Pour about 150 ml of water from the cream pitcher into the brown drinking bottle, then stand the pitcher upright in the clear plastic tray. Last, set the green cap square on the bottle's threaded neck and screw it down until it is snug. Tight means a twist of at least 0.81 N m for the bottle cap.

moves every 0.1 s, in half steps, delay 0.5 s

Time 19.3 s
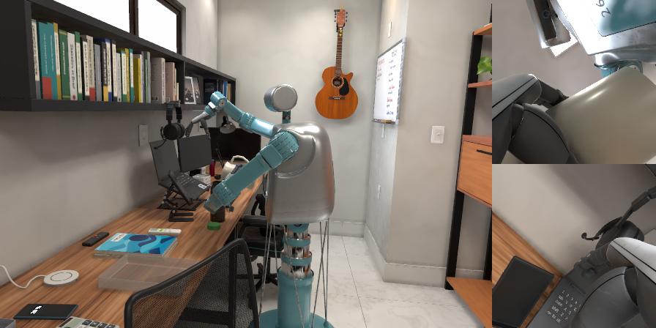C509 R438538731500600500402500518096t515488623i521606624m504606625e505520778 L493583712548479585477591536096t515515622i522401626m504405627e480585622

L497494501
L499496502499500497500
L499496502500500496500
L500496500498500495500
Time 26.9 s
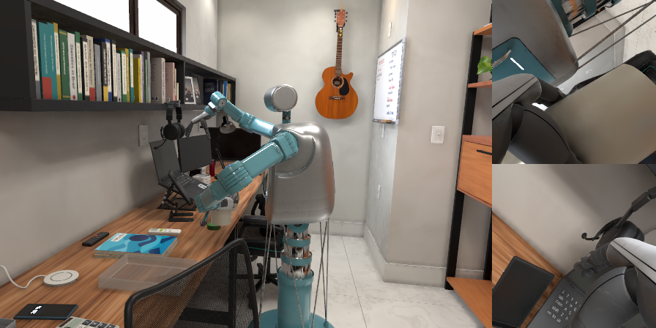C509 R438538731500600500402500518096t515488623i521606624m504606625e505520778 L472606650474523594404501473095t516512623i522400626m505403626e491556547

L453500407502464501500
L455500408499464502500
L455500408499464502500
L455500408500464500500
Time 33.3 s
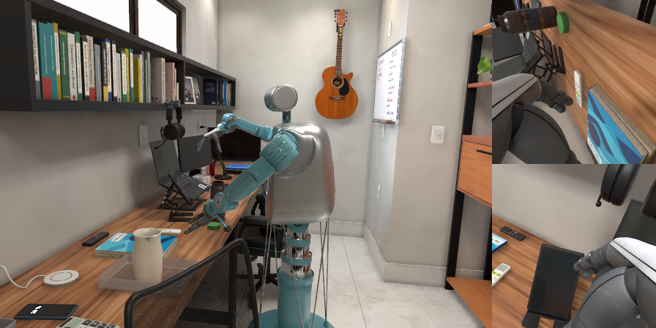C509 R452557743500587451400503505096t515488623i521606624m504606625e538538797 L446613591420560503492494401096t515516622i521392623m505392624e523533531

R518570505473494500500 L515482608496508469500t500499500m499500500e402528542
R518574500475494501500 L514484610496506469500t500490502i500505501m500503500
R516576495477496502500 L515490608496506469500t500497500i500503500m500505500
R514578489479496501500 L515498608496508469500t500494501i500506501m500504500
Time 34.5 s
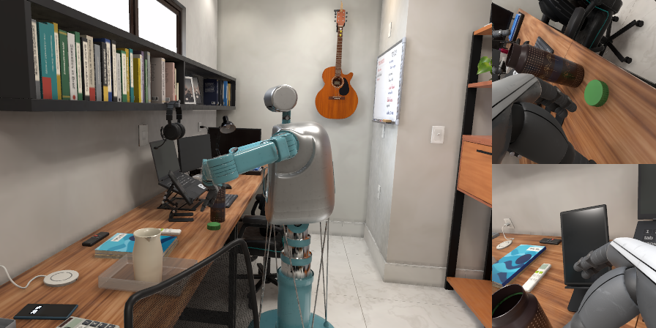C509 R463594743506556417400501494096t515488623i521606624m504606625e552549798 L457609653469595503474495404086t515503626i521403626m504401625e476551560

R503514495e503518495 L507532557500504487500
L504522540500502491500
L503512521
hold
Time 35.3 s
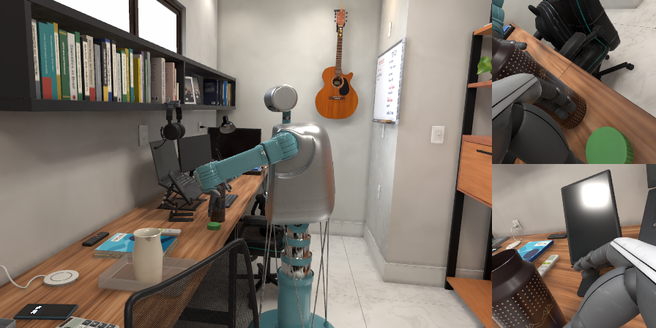C509 R464610738507547412400500492096t515488623i521606624m504606625e549561795 L463625688500600500466500406085t515503625i521403625m504403625e465563597

R503512472e500522491 L498518499i500501500
R503522454e501536485 L499530497
R503528445500500500500e497538483 L499538497
R505532437e490532484 L499542497
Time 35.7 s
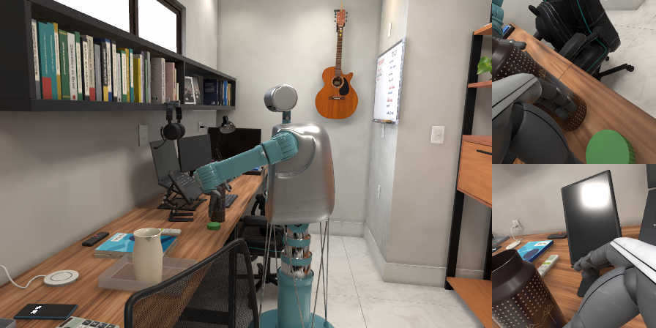C509 R464610738507547412400500492096t515488623i521606624m504606625e549561795 L463626688500600500466500406086t515504625i521403625m504403625e465564598

R505532437 L499542497
R504526444 L499534497t500499500m500501500
R503520454 L499528497
R501516467 L500522500
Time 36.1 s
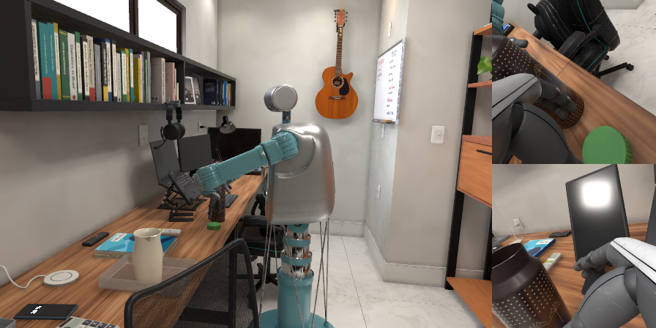C509 R465612732507547412400500492096t515488623i521606624m504606625e549565793 L463629688500600500466500406086t515504625i521404625m504403625e466565598

R501512476 L500518500
R502508487 L500510500
hold
R501500498 L500500500
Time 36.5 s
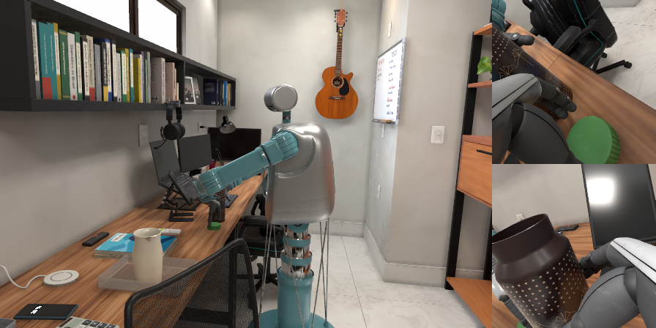C509 R466619719508547412400500492096t515488623i521606624m504606625e547571790 L463638687501600500466500406085t515504625i521404625m504403625e468570599

Rt500502501m500497500 Lt500498500i500504500m500503500
R500500500t500505501m500495500 Lt500493500i500509500m500508500
Rt500504501m500495500 Lt500489500i500513500m500512500
Rt500506501m500495500 Lt500489500i500511500m500512500
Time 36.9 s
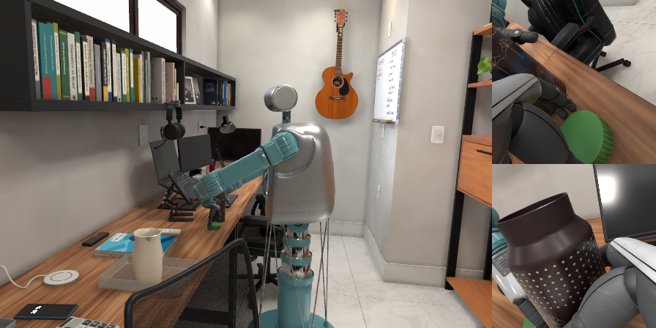C509 R466621714507547412400500492096t515488623i521606624m504606625e546574788 L463641687500600500466500406084t515503625i521404625m504404625e469572600

Rt500506500m500495500 Lt500491500i500506500m500505500
Rm500495500 Lt500501500i500501500m500499500
Rt500504500m500495500 Lt500489500i500509500m500502500
Rt500505500m500495500 Lt501476498i500517499m500508499
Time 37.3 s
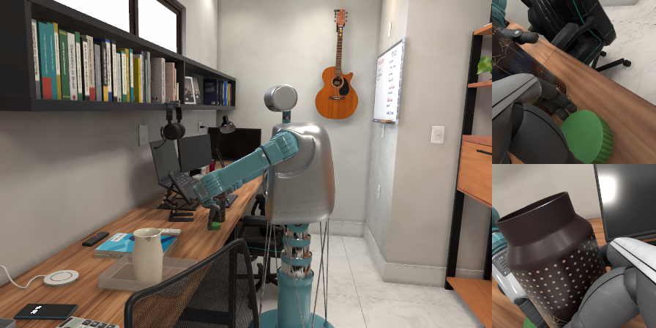C509 R466622714507547412400500492096t515490624i521606624m504604625e546574788 L463641687500600500466500406078t515500625i521408625m504406625e469572600

Rt500506500m500495500 Lt502465494i500523497m500512498
Rm500495500 Lt503467494m500510498
Rt500506500m500495500 Li499524496m500511498
Rt500506500m500495500 Lt503471495i499522496
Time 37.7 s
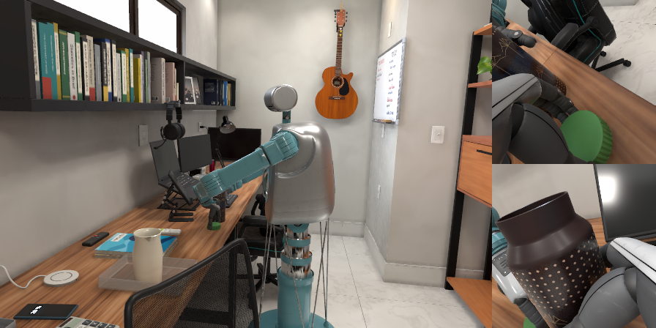C509 R466622714507547412400500492089t515497624i521606624m504598625e546574788 L463641687500600500466500406062t515493625i521416625m504415625e469572600

Rt500506500m500495500 Lt502474496i499519497m500509498
Rt500507500i500495502m500498500 Lt502477497i499517498m500508499
Rt500519499i499486504m500494500 Lt502480498i499514498m500506499
Rt501532496i499478505m500489499 Lt502482498i499513498m500505499
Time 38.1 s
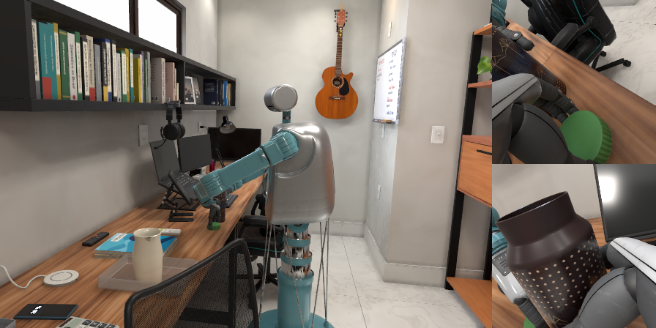C509 R466622714507547412400500492081t515503624i521606624m504592625e546574788 L463641687500600500466500406058t515490625i522418626m504417625e469572600

Rt502535494i499480503m500487498 Lt501484498i499512498
Rt502537493i500481503m500486498 Lt501484499i499512499
Lt501484499m500504500
Rt502535494i500487502 Lt501483499
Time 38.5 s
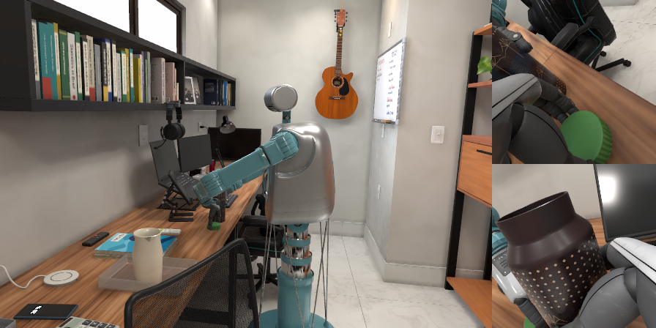C509 R466622714507547412400500492076t516506624i521605624m504589625e546574788 L463641687500600500466500406058t515491625i522418625m504418625e469572600

Lt501482499
L500498500
L500484500500496500500
L500466500500490500500
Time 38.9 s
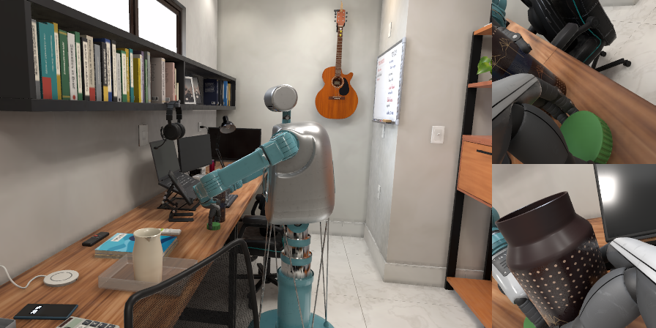C509 R466622714508547412400500492068t516509624i520595627m504588625e546574788 L463641687500600500466500406059t516492624i521418625m504418625e469572600

L500442500500482500500e484464478
L498422499500478500500i500513499m501505499e481452475
L500404500500474500500
L500394500500470500500
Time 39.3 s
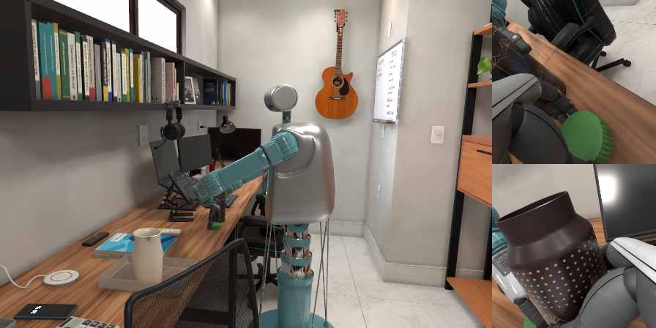C509 R466622714508547412400500492069t516509624i521596627m504588625e546574788 L463641687500600500466500406059t516492625i521418625m504418626e469572600

L500392500500468500500t501481498
L499390502501468498500
L499390502499468497500
Rt501535493i500487502 L499394502498466499500e487442500
